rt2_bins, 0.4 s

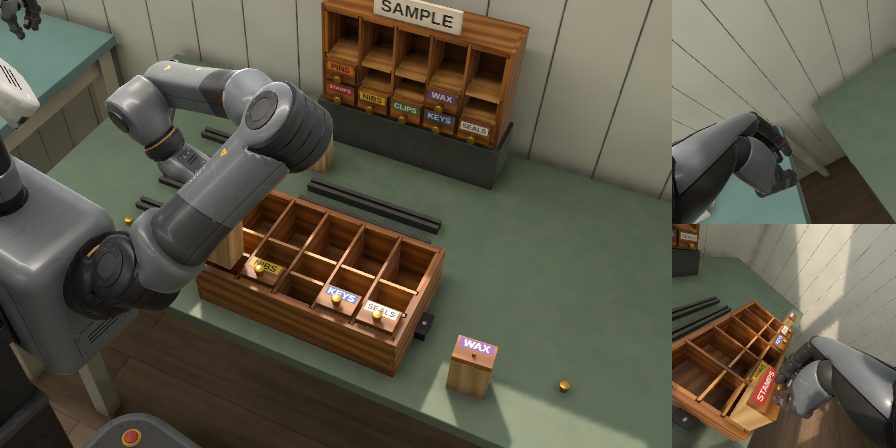R 319 -125 237, 0 0 -100, 15 -99 0, 7, tips 16 35 123, 24 57 125, 6 58 124, -14 42 57. L 480 537 265, 0 0 -100, -97 -26 0, 20, tips 17 -29 124, 25 -65 125, 6 -65 124, -13 -40 66. Base. Camera -298 -806 1164, 56 39 -73, 57 -82 0

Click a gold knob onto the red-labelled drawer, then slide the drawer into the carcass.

0 128 127 120 122 118 130 255 128 128 128 128 128 128 128 128 128 128 128 128 128 128 128 128 128 128 201 128 128 128 128 128 128 128 128 128 128 128 128 128 128 128
